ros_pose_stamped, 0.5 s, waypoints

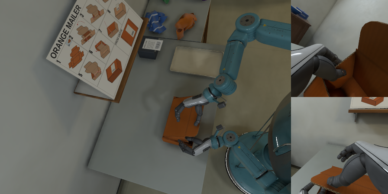R 505 49 994, 9 67 -74, 100 -3 9, 61, tips 16 10 125, 21 85 126, 4 86 125. L 523 115 874, 97 -20 -11, -21 -97 -9, 0, tips 16 -40 124, 22 -52 125, 4 -51 124. Base. Camera 437 335 1906, 28 -35 -89, -94 -28 -18
right_pose: {position: {x: 0.5052, y: 0.0491, z: 0.9943}, orientation: {x: -0.658, y: -0.661, z: -0.287, w: 0.220}}
right_gripper: {position: 0.0606}
right_thumb: {thumb_x: 0.0156, thumb_y: 0.0101, thumb_z: 0.1248}
right_index: {index_x: 0.0211, index_y: 0.0852, index_z: 0.1258}
right_middle: {middle_x: 0.0041, middle_y: 0.0862, middle_z: 0.1252}
left_pose: {position: {x: 0.5226, y: 0.1146, z: 0.8745}, orientation: {x: 0.736, y: -0.109, z: 0.667, w: 0.038}}
left_gripper: {position: 0.0000}
left_thumb: {thumb_x: 0.0157, thumb_y: -0.0400, thumb_z: 0.1239}
left_index: {index_x: 0.0220, index_y: -0.0523, index_z: 0.1254}
left_middle: {middle_x: 0.0042, middle_y: -0.0512, middle_z: 0.1237}
base: {forward: 0.0000, left: 0.0000, turn_left: 0.000}

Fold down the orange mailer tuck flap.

right_pose: {position: {x: 0.4884, y: 0.0494, z: 0.9559}, orientation: {x: -0.658, y: -0.661, z: -0.287, w: 0.220}}
right_gripper: {position: 0.0674}
right_thumb: {thumb_x: 0.0148, thumb_y: 0.0052, thumb_z: 0.1238}
right_index: {index_x: 0.0211, index_y: 0.0870, index_z: 0.1258}
right_middle: {middle_x: 0.0041, middle_y: 0.0867, middle_z: 0.1259}
left_pose: {position: {x: 0.5223, y: 0.1150, z: 0.8743}, orientation: {x: 0.735, y: -0.111, z: 0.667, w: 0.037}}
left_gripper: {position: 0.0004}
left_thumb: {thumb_x: 0.0207, thumb_y: -0.0750, thumb_z: 0.1042}
left_index: {index_x: 0.0190, index_y: -0.0263, index_z: 0.1113}
left_middle: {middle_x: 0.0048, middle_y: -0.0421, middle_z: 0.1187}
